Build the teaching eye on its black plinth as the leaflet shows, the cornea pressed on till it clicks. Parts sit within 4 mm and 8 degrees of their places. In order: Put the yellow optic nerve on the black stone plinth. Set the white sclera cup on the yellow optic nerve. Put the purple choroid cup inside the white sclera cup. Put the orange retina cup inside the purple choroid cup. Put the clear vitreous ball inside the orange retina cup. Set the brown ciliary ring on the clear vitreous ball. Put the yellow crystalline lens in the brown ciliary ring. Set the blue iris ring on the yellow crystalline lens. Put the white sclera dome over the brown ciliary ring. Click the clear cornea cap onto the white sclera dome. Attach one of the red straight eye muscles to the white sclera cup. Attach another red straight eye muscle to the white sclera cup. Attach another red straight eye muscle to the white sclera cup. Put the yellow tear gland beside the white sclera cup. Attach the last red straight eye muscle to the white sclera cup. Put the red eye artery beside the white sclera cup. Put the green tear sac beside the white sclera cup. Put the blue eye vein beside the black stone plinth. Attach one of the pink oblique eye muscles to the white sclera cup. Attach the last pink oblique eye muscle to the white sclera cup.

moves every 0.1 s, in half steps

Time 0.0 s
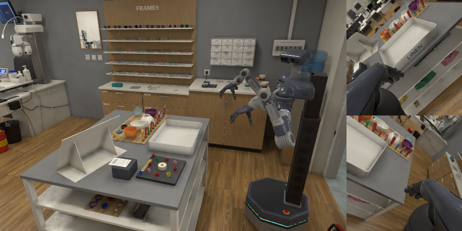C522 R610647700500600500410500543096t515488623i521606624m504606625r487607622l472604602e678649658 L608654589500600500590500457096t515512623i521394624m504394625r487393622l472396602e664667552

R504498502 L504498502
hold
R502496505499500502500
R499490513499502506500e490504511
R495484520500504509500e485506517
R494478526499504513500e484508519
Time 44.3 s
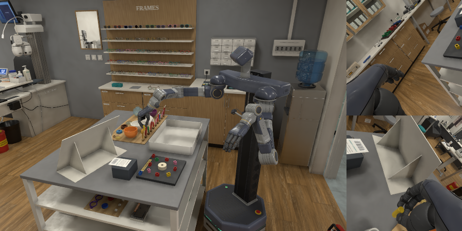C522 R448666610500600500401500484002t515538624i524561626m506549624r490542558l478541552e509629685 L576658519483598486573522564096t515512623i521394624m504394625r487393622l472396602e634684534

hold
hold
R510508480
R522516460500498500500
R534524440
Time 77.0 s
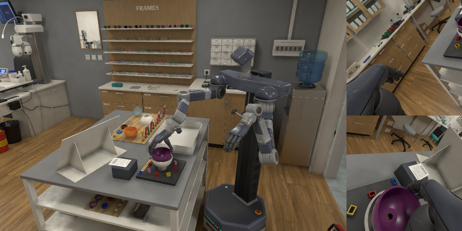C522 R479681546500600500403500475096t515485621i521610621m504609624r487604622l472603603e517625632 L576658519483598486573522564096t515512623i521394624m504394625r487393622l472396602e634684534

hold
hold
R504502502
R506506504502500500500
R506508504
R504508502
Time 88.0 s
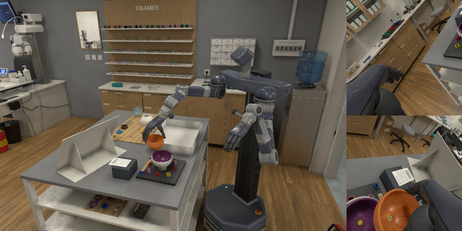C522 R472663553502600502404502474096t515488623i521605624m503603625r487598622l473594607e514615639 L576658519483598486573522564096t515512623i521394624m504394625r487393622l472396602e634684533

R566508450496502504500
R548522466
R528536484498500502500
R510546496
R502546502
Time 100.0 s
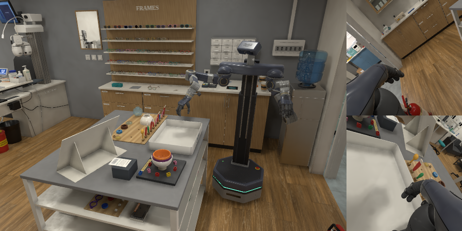C522 R519673681501600499412500452067t515506624i523587625m506587625r490540566l479539560e538617775 L693659631494598479523521595096t515512623i521394624m504394625r487393622l472396602e732684678

B470453526
B468449529
B469449529
B471453527
B474459524
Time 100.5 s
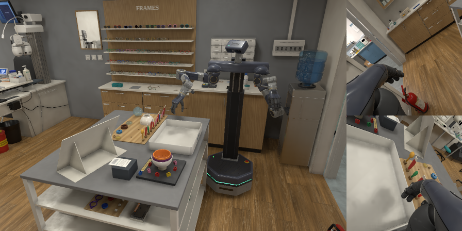C522 R507673693502600498418501443067t515506624i523587625m506587625r490540566l479539560e518617787 L685658664497598478512522597096t515512623i521394624m504394625r487393622l472396602e721684711

B479467519
B485477513
B493489506
hold
hold
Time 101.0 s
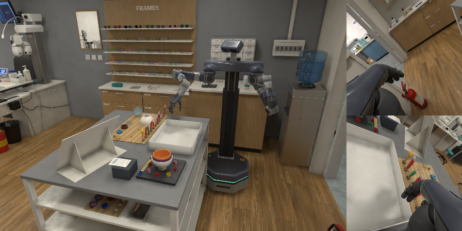C522 R504673696502600499420500440067t515506624i523587625m506587625r490540566l479539560e510617791 L683658672497598478509522597096t515512623i521394624m504394625r487393622l472396602e716684724

hold
hold
hold
hold
hold
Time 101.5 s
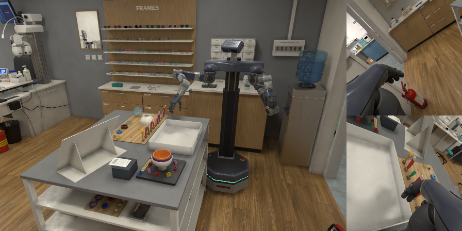C522 R504673696502600499420500440067t515506624i523587625m506587625r490540566l479539560e510617791 L683658672497598478509522597096t515512623i521394624m504394625r487393622l472396602e716684723

hold
hold
R485490516500502500500
R464484532500504500500
R442486547500508500500
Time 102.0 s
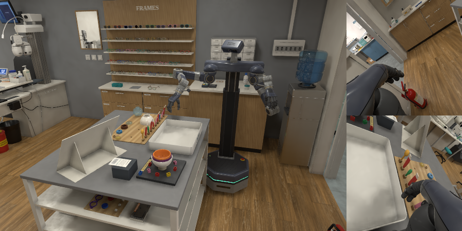C522 R499671700501600499419501442067t515506624i523587625m506587625r490540566l479539560e510616794 L683658672497598478509522597096t515512623i521394624m504394625r487393622l472396602e716684723

R428494558500510500500e508502552
R420502564500510500500e511502555
R418506566500510500500e513506553
R418508566500510500500e512508545
R417508564501510501500e511514538
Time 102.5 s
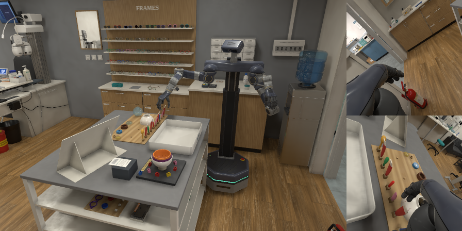C522 R476673718502600499413501450067t515506624i523587625m506587625r490540566l479539560e513618808 L683658672497598478509522597096t515512623i521394624m504394625r487393622l472396602e716684723

R415510566500510503500e511514532
R417510567500510503500e511512529
R420512567500510500500e508514521
R418512566500510500500e505516513
R418512566501510501500e503518508
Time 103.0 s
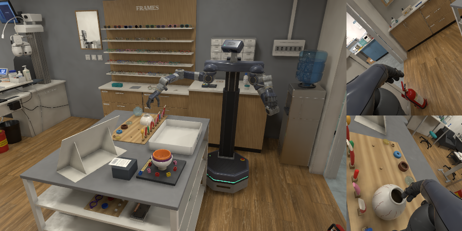C522 R453676735501600499409501458067t515506624i523587625m506587625r490540566l479539560e516622815 L683658672497598478509522597096t515512623i521394624m504394625r487393622l472396602e716684723

R418512566500510503500e500514500
R418514566500512503500
R418514566501512501500
R418512563500510500500
R418512563499510501500e491518472
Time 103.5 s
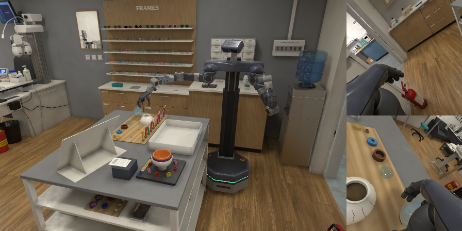C522 R429681753501600499405501468067t515506624i523587625m506587625r490540566l479539560e515627813 L683658672497598478509522597096t515512623i521394624m504394625r487393622l472396602e716684723

R421514563500510503500e486512462 Le500500500
R425512558500510503500e483508451
R442510547501508501500e485508447
R460504531e489508451
R482502516500502503500
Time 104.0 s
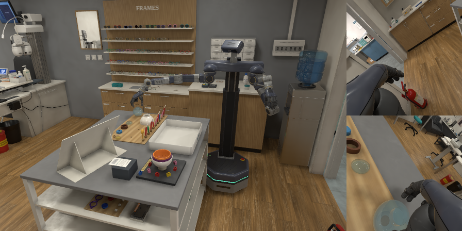C522 R413684765501600500403501474067t515506624i523587625m506587625r490540566l479539560e511630800 L683658672498598478509522597096t515512623i521394624m504394625r487393622l472396602e716684723

R496498507
hold
hold
hold
hold
R504498498
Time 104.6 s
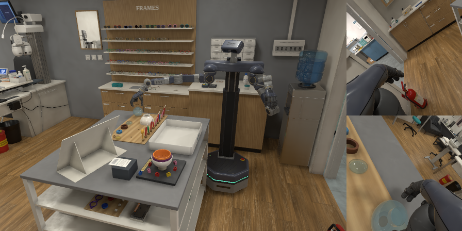C522 R412684766500600500403500474067t515506624i523587625m506587625r490540566l479539560e511630800 L683658672497598478509522597096t515512623i521394624m504394625r487393622l472396602e716684723

R507498498
hold
hold
hold
R502508507500502500500t500504500i500497500m500497500
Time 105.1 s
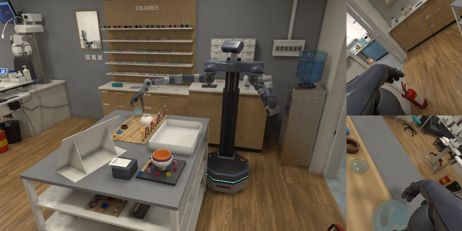C522 R413684766500600500403500474067t515506624i523587625m506587625r490540566l479539560e511630801 L683658672497598478509522597096t515512623i521394624m504394625r487393622l472396602e716684723

R499520513t500505500i500495500m500495500
R499524510t500505500m500495500
R502522504t500505500i500495500m500495500
R504514501t500504500i500495500m500495500
Rt500504500i500495500m500495500
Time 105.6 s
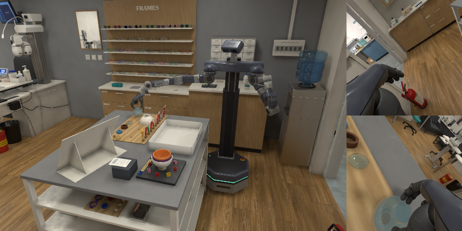C522 R413690767500600500403500475053t515513624i523580625m506580625r490540566l479539560e511633800 L683658672497598478509522597096t515512623i521394624m504394625r487393622l472396602e716684723

Rt500504500i500495500m500495500
Rt500504500i500495500m500495500
Rt500504500i500495500m500495500
Rt500504500i500495500m500495500
Rt500504500i500495500m500495500
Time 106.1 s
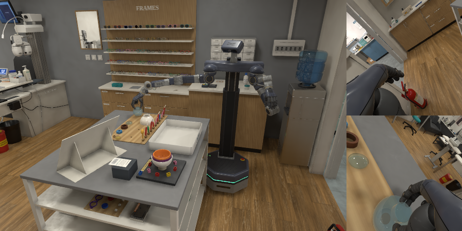C522 R413690767500600500403500475039t515518624i523573625m506572625r490540566l479539560e511633800 L683658672497598478509522597096t515512623i521394624m504394625r487393622l472396602e716684723

Rt500504500i500495500m500495500
Rt500501500i501500500m500495500
Rt500503500i500498500m500499500
Rt501512498i499495499m500496498r500500498l500500498
Rt501520496i499491498m500493497r500500497l501500497
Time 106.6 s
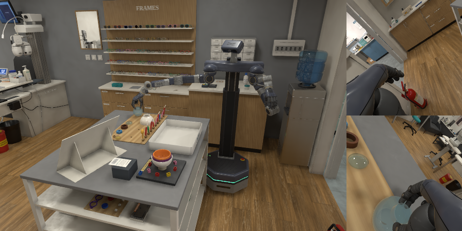C522 R413690767500600500403500475034t515520625i524570626m506569626r490540566l479539559e511633800 L683658672497598478509522597096t515512623i521394624m504394625r487393622l472396602e716684723

Rt501515496i499493498m500493497
Rt501516497i499491498m500491498r500500497l501501497
Rr500500497
Rt501517496i499490498m500491497l500500498
R503498503r500500497l500500498
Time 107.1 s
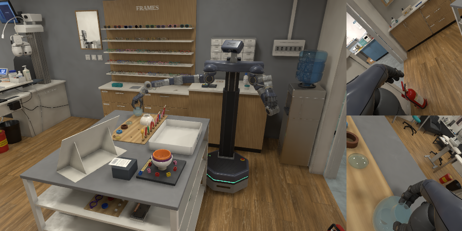C522 R413690767500600500403500475033t515521624i524569625m507568626r490540561l479540555e511633800 L683658672497598478509522597096t515512623i521394624m504394625r487393622l472396602e716684723

Rt501518496l500500498
Rt501519496m499491497r500501497l500501498
Rr500501497l500501498e500514494
Re500522492
Rt501520495r499501498l500501499e500526489
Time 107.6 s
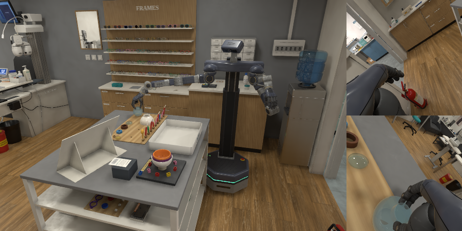C522 R413690767500600500403500475032t515521624i524569625m506568625r490541557l479541552e512636800 L683658672497598478509522597096t515512623i521394624m504394625r487393622l472396602e716684723

Ri499490498m500490497l500501499e501528487
Re501524487
Rt501521495i499489497m500490496r500502499e500520486
Re500520483
R503496500t502522495i498489497m500489496e502520480
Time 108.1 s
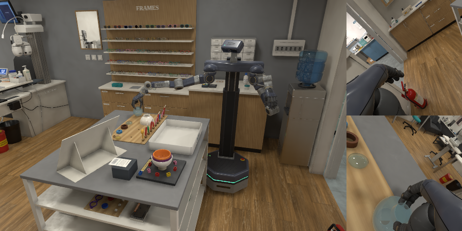C522 R413690767500600500403500475032t515521624i524569625m506568625r490543556l478542551e512642797 L683658672497598478509522597096t515512623i521394624m504394625r487393622l472396602e716684723

Rt502522494e502520477
Re502518477
Re502516477
Re501512476
Re501510476
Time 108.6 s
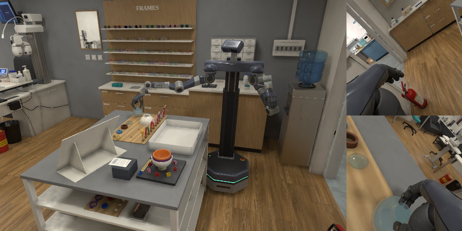C522 R412690767500600500403500475032t515521624i524569625m507568625r490543556l478542551e513647791 L683658672497598478509522597096t515512623i521394624m504394625r487393622l472396602e716684723

Re502510474
Re501508473
Re501504473
Re501502473
Re498500473
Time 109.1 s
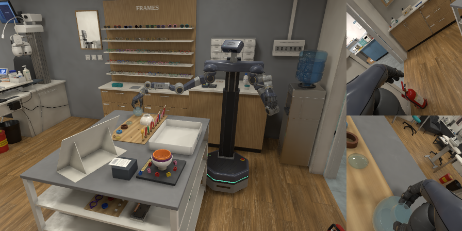C522 R413690767500600500403500475032t515521624i524569625m507568625r490543556l478542551e514649784 L683658672497598478509522597096t515512623i521394624m504394625r487393622l472396602e716684723

Re501500473
R503496503e501498473
Re502496472
Re501492473
Re499490475
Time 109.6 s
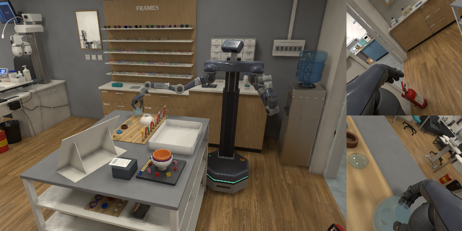C522 R413690767500600500403500475032t515521624i524569625m507568625r490543556l478542551e514649777 L683658672497598478509522597096t515512623i521394624m504394625r487393622l472396602e716684723

Re499488475
Re498486476
Re499486477
Re499484477
R504488501
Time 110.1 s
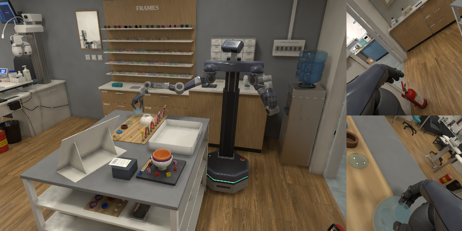C522 R413690767500600500403500475032t515521624i524569625m507568625r490543556l478542551e514645770 L683658672497598478509522597096t515512623i521394624m504394625r487393622l472396602e716684723

R504472501
R517460502
R540458505e517520456
R564460503
R581456497
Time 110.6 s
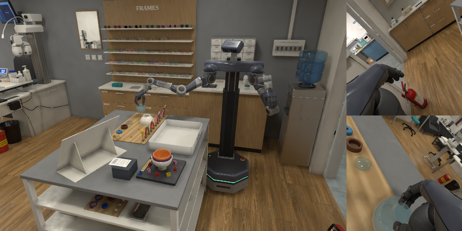C522 R422680768499600500403499475032t515521624i524569625m507568625r490543556l478542551e518649761 L683658672498598478509522597096t515512623i521394624m504394625r487393622l472396602e716684723

R590452489
R593452484
R593456478500502497500
R593458475
R591458471e541512451
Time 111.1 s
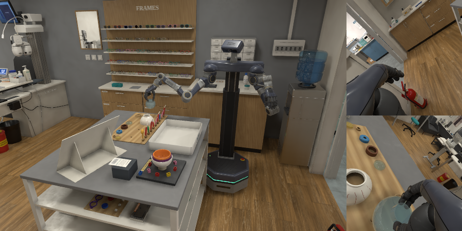C522 R447669762499600500403499476032t515521624i524569625m507568625r490543556l478542551e529659748 L683658672498598478509522597096t515512623i521394624m504394625r487393622l472396602e716684723

R591458468e543506449
R591460465e541508457
R590462464501502499500
R587462458
R585462454
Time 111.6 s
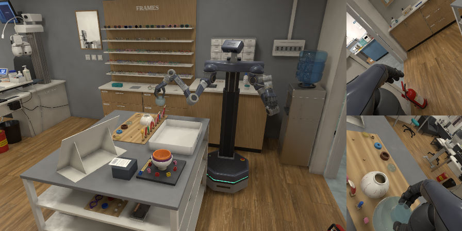C522 R471659751499600500403499478032t515521624i524569625m507568625r490543556l478542551e541662736 L683658672498598478509522597096t515512623i521394624m504394625r487393622l472396602e716684723

R579468451
R571472449499502499500e550490459
R550480451e554478452
R524490457e544476459
R499500466501500499500e526482475
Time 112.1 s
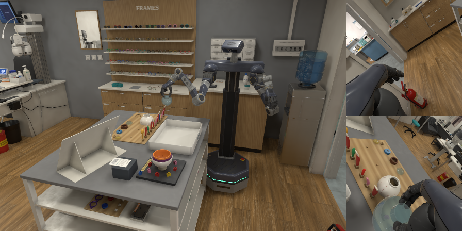C522 R484654738500600500402500479032t515521624i524569625m507568625r490543556l478542551e554659726 L684658672497598478509522597096t515512623i521394624m504394625r487393622l472396602e716684723

R481506476e508492491
R477508486e499498499
hold
R499498501
hold
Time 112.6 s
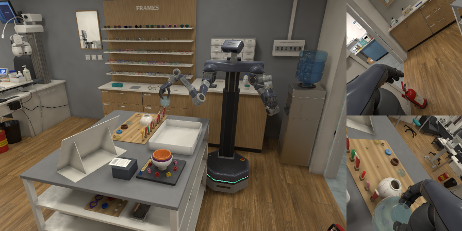C522 R480655736500600500402500479032t515521624i524569625m507568625r490543556l478542551e554658725 L683658672497598478509522597096t515512623i521394624m504394625r487393622l472396602e716684723

hold
B503502500
B511509501
B522519501
B533527502
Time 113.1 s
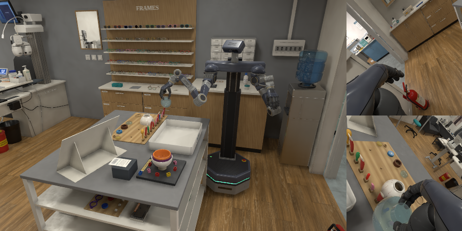C522 R483656729500600500402500478032t515521624i524569625m507568625r490543556l478542551e557658719 L686657665498597478509522597096t515512623i521394624m504394625r487393622l472396602e719684718

B540533503
B544537504
B544537503
B540533502
B533527502
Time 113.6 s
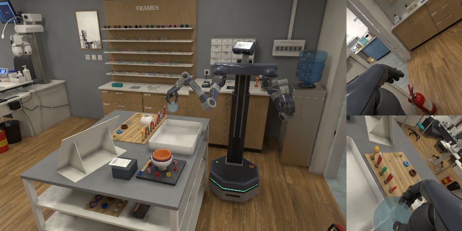C522 R498655698500600501403500477032t515521624i524569625m507568625r490543556l478542551e570658692 L702659637498598479507522597096t515512623i521394624m504394625r487393622l472396602e732684692

B523520502
B512510501
B506502501
B509499501
R494502503 B517498502
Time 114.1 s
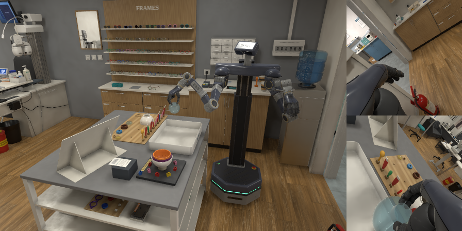C522 R500655693500600500403500477032t515521624i524569625m507568625r490543556l478542551e573658682 L704657632498597478507523597096t515512623i521394624m504394625r487393622l472396602e736684683

B527498503
B536498504
B543497505
B548497505
B552497506
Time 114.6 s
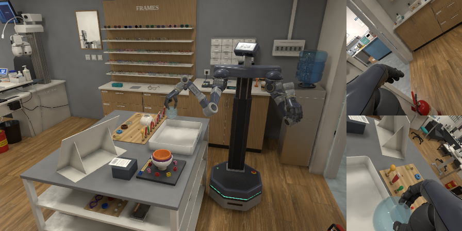C522 R493655666500600501403500475032t515521624i524569625m507568625r490543556l478542551e569658661 L699658610498598478505522597096t515512623i521394624m504394625r487393622l472396602e730684665

B554496506
B555496506
B555496506
B553496506
B549496506
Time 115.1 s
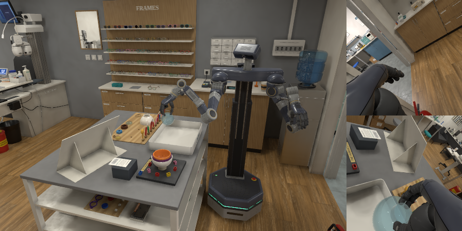C522 R486656634500600501404500473032t515521624i524569625m507568625r490543556l478542551e562658631 L693658582499598478503522598096t515512623i521394624m504394625r487393622l472396602e723684638

B543497505
B537497504
B530498503
B521499503
B512499502
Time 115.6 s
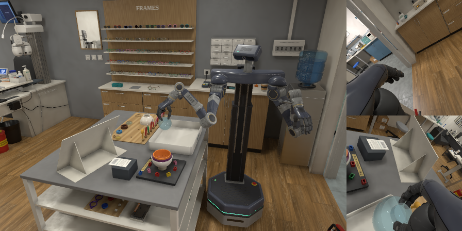C522 R483656615500600501404500471032t515521624i524569625m507568625r490543556l478542551e558658611 L690658566499598478502522598096t515512623i521394624m504394625r487393622l472396602e719684621

hold
hold
hold
hold
hold
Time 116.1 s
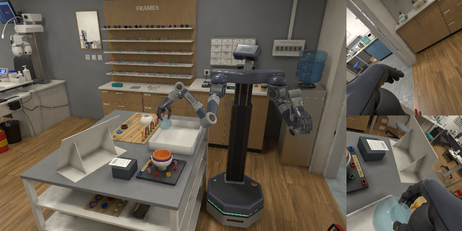C522 R483655616500600500404500471032t515521624i524569625m507568625r490543556l478542551e557658610 L690658567499598478502522598096t515512623i521394624m504394625r487393622l472396602e719684620

hold
hold
hold
hold
R500496500
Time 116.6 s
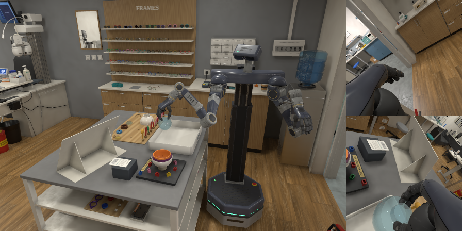C522 R483655615500600500404500471032t515521624i524569625m507568625r490543556l478542551e557658610 L690658567499598478502522598096t515512623i521394624m504394625r487393622l472396602e719684620

R498492491500498500500
R495484483500496500500e492492500
R491474473500494500500e484488501
R489466461500492500500e479482500
R490458450499490501500e473474500
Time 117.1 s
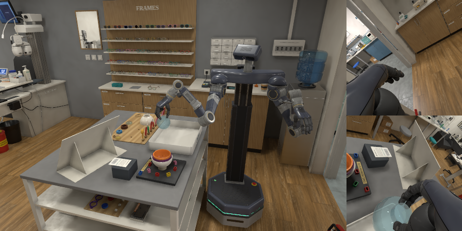C522 R480649607500600501406500466032t515521624i524569625m507568625r490543556l478542551e554655610 L690658567499598478502522598096t515512623i521394624m504394625r487393622l472396602e719684620

R492450440499486501500e475472499
R492444432500484500500e470464500
R497440422500484500500e466458501
R501438415497482500500e467456503
R509438408497480500500e467454505
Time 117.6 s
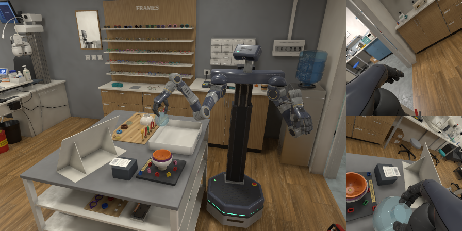C522 R479634586500600501412501452032t515521624i524569625m507568625r490543556l478542551e546645610 L690658567499598478502522598096t515512623i521394624m504394625r487393622l472396602e719684620

R516440402499478501500e470450506
R525448396499478501500e471450507
R531458391497478500500e474452510
R535476396497480500500e477458510
R533494408497484500500e477470516
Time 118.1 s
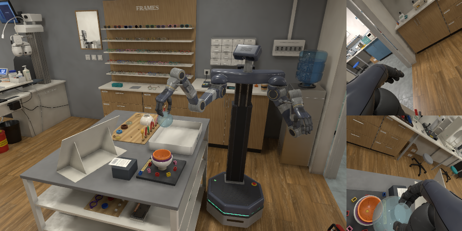C522 R486624557500600502423501436032t515521624i524569625m507568625r490543556l478542551e538631613 L690658567499598478502522598096t515512623i521394624m504394625r487393622l472396602e719684620

R525512423497488500500e478480517
R516528440e482494516
R506538459496500501500e476504519
R497542473497506500500e478508523
R488544487497510500500e478510523
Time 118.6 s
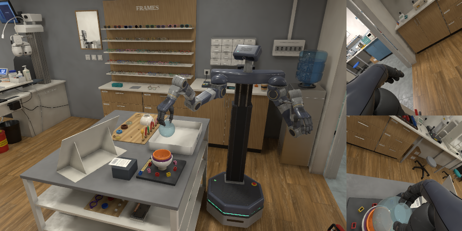C522 R488633544500600501424501435032t515521624i524569625m507568625r490543556l478542551e532629618 L690658567499598478502522598096t515512623i521394624m504394625r487393622l472396602e719684620

R483542496497512500500e476508524
R479538503497512500500e476504524
R477532510497512500500e479504522
R480526513499512499500e486504518
R484518512500510500500e491500511 L501500501
